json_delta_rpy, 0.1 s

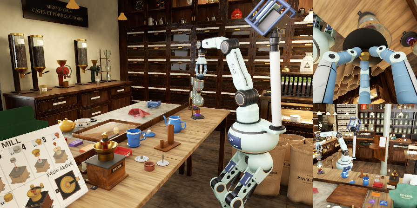R 77 -474 385, 1 0 -100, -48 -88 0, 16, tips 0 -16 146, 15 9 146, -14 7 146. Base. Camera 991 1306 536, -27 -94 -20, -96 28 0

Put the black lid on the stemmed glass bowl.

{"arm": {"position": {"x": 1.1, "y": -5.3, "z": -4.5}, "rotation": {"roll": 0.0, "pitch": -0.3, "yaw": 0.0}, "grip": 0.01}}
